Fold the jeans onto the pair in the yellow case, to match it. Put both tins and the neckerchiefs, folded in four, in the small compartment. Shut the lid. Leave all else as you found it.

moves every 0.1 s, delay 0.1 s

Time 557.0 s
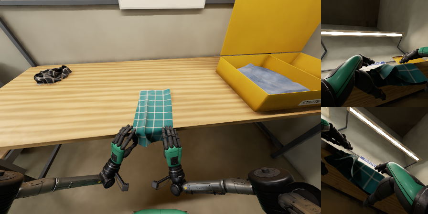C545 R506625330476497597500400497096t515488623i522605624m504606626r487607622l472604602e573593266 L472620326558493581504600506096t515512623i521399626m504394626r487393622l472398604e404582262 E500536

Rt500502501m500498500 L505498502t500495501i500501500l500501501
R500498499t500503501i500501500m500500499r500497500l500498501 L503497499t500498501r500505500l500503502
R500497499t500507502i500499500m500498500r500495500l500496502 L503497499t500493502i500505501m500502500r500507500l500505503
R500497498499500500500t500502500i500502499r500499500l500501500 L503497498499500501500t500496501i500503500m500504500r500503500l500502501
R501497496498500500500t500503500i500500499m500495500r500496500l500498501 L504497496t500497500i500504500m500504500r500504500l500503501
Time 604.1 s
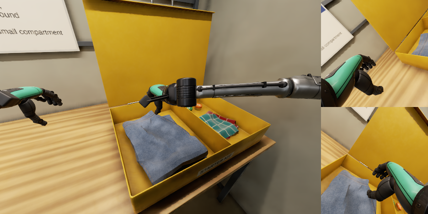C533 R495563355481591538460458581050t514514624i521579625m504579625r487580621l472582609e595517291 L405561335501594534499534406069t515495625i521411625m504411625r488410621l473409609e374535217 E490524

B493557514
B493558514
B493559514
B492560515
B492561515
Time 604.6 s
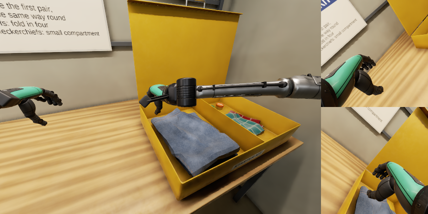C533 R495563355481591538460458581050t514514624i521579625m504579625r487580621l472582609e595517291 L405561335501594534499534406069t515495625i521411625m504411625r488410621l473409609e374535217 E490524

B492561515
B492562515
B492562515
B493562515
B493562515
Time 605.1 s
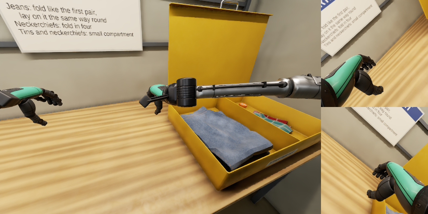C533 R495563355481591538460458581050t514514624i521579625m504579625r487580621l472582609e595517291 L405561335501594534499534406069t515495625i521411625m504411625r488410621l473409609e374535217 E490524

L500499500 B492562515
B492562515
B492562515
B492562515
B492562515
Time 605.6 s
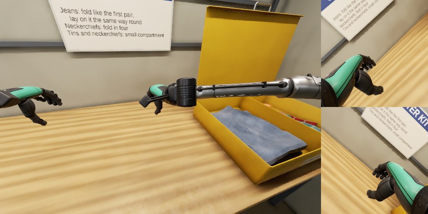C533 R495563355481591538460458581050t514514624i521579625m504579625r487580621l472582609e595517291 L405561335501594534499534406069t515495625i521411625m504411625r488410621l473409609e374535217 E490524

B493561515
B493560514
B493559514
B492559514
B492558514
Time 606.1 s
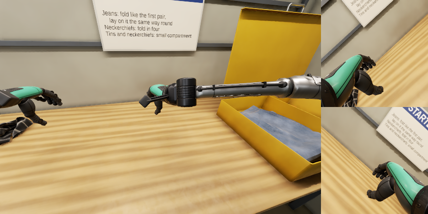C533 R495563355481591538460458581050t514514624i521579625m504579625r487580621l472582609e595517291 L405561335501594534499534406069t515495625i521411625m504411625r488410621l473409609e374535217 E490524

B493557514
B494555514
B493554513
B493553512
B494551512
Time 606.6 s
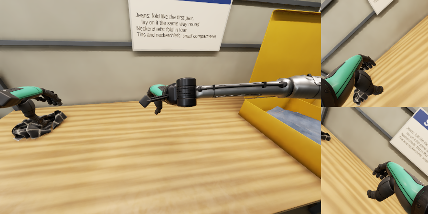C533 R495563355481591538460458581050t514514624i521579625m504579625r487580621l472582609e595517291 L405561335501594534499534406069t515495625i521411625m504411625r488410621l473409609e374535217 E490524

B494550512
B494548512
B494546511
B495545511
B495543510
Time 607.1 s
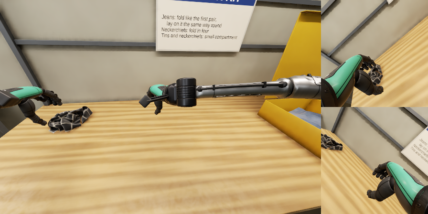C533 R495563355481591538460458581050t514514624i521579625m504579625r487580621l472582609e595517291 L405561335501594534499534406069t515495625i521411625m504411625r488410621l473409609e374535217 E490524

B495541510
B495539510
B496537509
B496534508
B496532508
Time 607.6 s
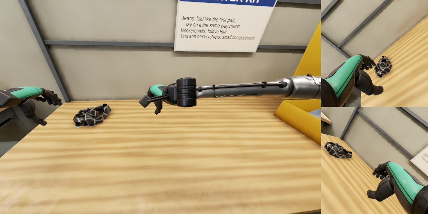C533 R495563355481591538460458581050t514514624i521579625m504579625r487580621l472582609e595517291 L405561335501594534499534406069t515495625i521411625m504411625r488410621l473409609e374535217 E490524

B496530507
B497528506
B497525506
B497523506
B498520505
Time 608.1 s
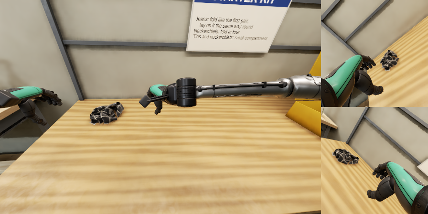C533 R495563355481591538460458581050t514514624i521579625m504579625r487580621l472582609e595517291 L405561335501594534499534406069t515495625i521411625m504411625r488410621l473409609e374535217 E490524

B498518504
B498515504
B499513503
B499510503
B499507502
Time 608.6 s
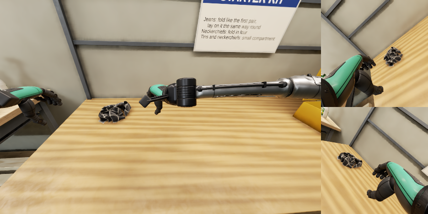C533 R495563355481591538460458581050t514514624i521579625m504579625r487580621l472582609e595517291 L405561335501594534499534406069t515495625i521411625m504411625r488410621l473409609e374535217 E490524

B499504501
B500502500
hold
hold
hold
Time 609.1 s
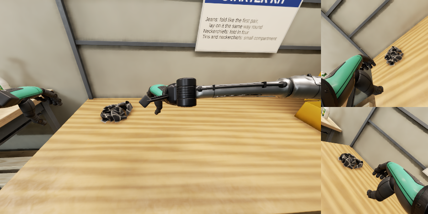C533 R495563355481591538460458581050t514514624i521579625m504579625r487580621l472582609e595517291 L405561335501594534499534406069t515495625i521411625m504411625r488410621l473409609e374535217 E490524

hold
hold
E513502
E538504
E562507
E570508
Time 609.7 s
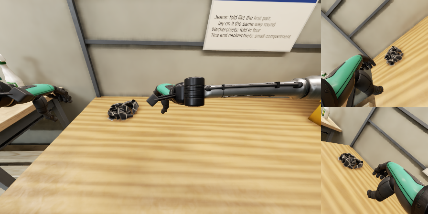C533 R511563355486591540470458585050t514514624i521579625m504579625r487580621l472582609e602517280 L419560346505594534488534407069t515495625i521411625m504411625r488410621l473409609e373535232 E497525

E555506
hold
hold
hold
hold
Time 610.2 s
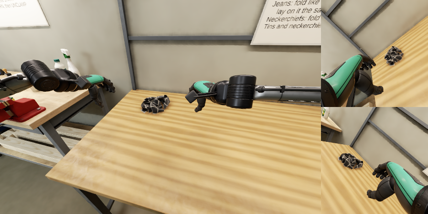C535 R535562351494591542486458590050t514514624i521579625m504579625r487580621l472582609e610516260 L443560359511594532470534411069t515495625i521411625m504411625r488410621l473409609e377535256 E508526

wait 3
B500501495
B501503485
B502506471
B503508458
B504510446
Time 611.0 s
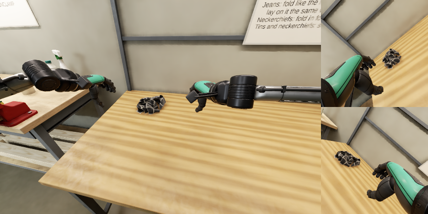C535 R535562351494591542486458590050t514514624i521579625m504579625r487580621l472582609e610517260 L443560359511594532470534411069t515495625i521411625m504411625r488410621l473409609e377535257 E508526

B505512437
B505514430
B506514426
B506514424
B505514426
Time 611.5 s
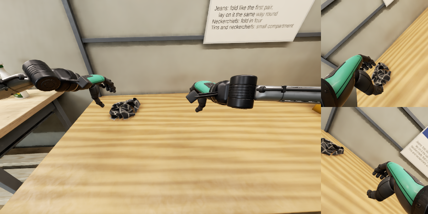C535 R535562351494591542486458590050t514514624i521579625m504579625r487580621l472582609e610517260 L443560359511594532470534411069t515495625i521411625m504411625r488410621l473409609e377535257 E508526

B505513431
B505512439
B504510449
B502508461
B502505475
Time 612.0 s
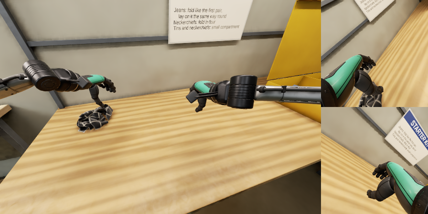C535 R535562351494591542486458590050t514514624i521579625m504579625r487580621l472582609e610517259 L443560359511594532470534411069t515495625i521411625m504411625r488410621l473409609e377535256 E508526

B501502488
hold
hold
hold
hold
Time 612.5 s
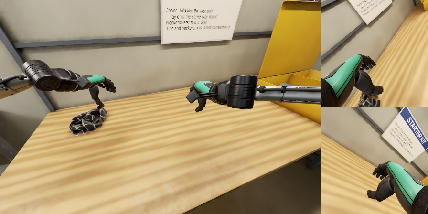C535 R535562351494591542486458590050t514514624i521579625m504579625r487580621l472582609e610517260 L443560359511594532470534411069t515495625i521411625m504411625r488410621l473409609e377535257 E508526

L491502504501504504500t500499500i500502500m500502500r500502500l500501500
L483505508503508508500t501496500m500501500r500504500l500503501
L480507509503510509500t500498500m500502500r500503500l500502500
L481508509503510510500t500498500i500501500r500504500l499502500
L482509510503510510500t500492500i499505500m500504500l499501499
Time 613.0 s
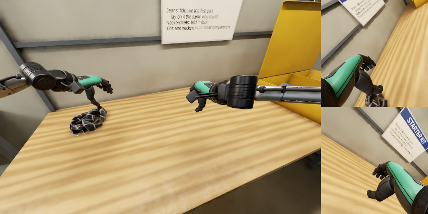C535 R535562351494591542486458590050t514514624i521579625m504579625r487580621l472582609e610516260 L435563363503594535454533417065t515492625i521413625m504413625r488414621l473415610e376535256 E508526

L482511510503510509500t500496500i500505500m500505500r500505500l499499499
L483512510503510509500t500497500i500505500m500505500r500503500l499497498
L483514510503510510500t500497500i500502500m500501500r500504500l499501498
L484514510504511510500t501489499i500505500m500502500
L485515510504511510500t500497500m500505500r500504500l500497498
